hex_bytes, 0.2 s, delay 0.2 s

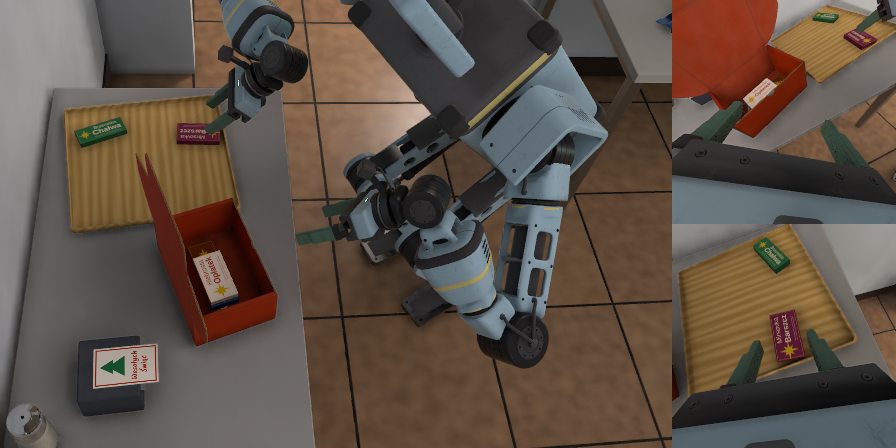R -128 1151 1053, -67 74 -4, -6 0 100, 61. L 86 1070 742, -82 57 11, 41 42 81, 110. Base. Camera 1221, 9 82 57, 99 -11 0

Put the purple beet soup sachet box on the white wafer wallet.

7B88018F5800800800710800800800800800800000800800800
